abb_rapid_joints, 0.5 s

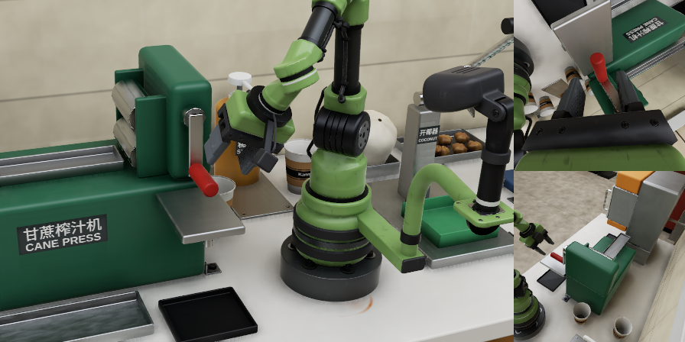R joints -40 -1 129 -60 69 140, 215 52 1143, 38 -41 -83, 91 1 41, 49. Camera 620 1112 1662, -35 -83 -43, -93 37 4
MoveAbsJ [-40.3,-1.0,128.6,-59.8,69.0,140.1], vmax, fine, tool0;
g_MoveTo 49.2;

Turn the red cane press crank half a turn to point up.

MoveAbsJ [-31.5,6.4,136.1,-65.8,51.3,154.3], vmax, fine, tool0;
